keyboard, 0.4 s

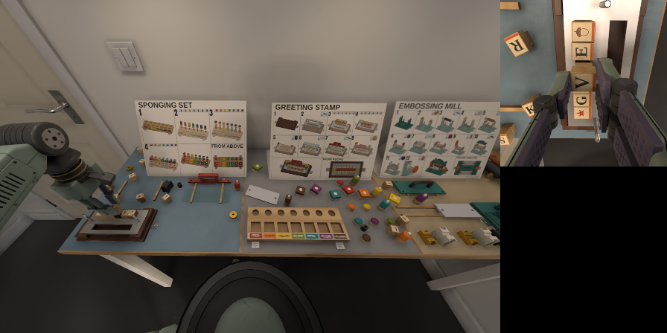R -424 446 268, 1 100 0, 0 0 -100, 23. Base. Head 0 46. Camera 540, 0 72 70, 100 0 0

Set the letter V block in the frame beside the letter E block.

> a2 f4 i1 x5
